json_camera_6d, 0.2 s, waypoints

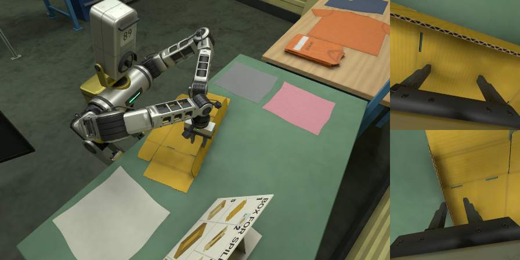R 14 50 912, -4 65 76, -92 -32 22, 39. L 15 -29 1065, -2 65 76, -33 71 -62, 110. Base. Camera 1622, 2 -65 -76
{"right": {"position": [0.014, 0.050, 0.912], "rotation": [-0.382, 0.695, -0.609, -0.923, -0.316, 0.217], "gripper": 0.039}, "left": {"position": [0.015, -0.029, 1.065], "rotation": [0.942, 0.262, -0.208, -0.334, 0.709, -0.621], "gripper": 0.110}, "base": [0.000, 0.000, 0.000]}

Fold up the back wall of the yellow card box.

{"right": {"position": [0.002, 0.050, 0.920], "rotation": [-0.379, 0.696, -0.610, -0.924, -0.320, 0.210], "gripper": 0.039}, "left": {"position": [0.017, -0.022, 1.075], "rotation": [0.943, 0.262, -0.206, -0.333, 0.705, -0.626], "gripper": 0.110}, "base": [0.000, 0.000, 0.000]}
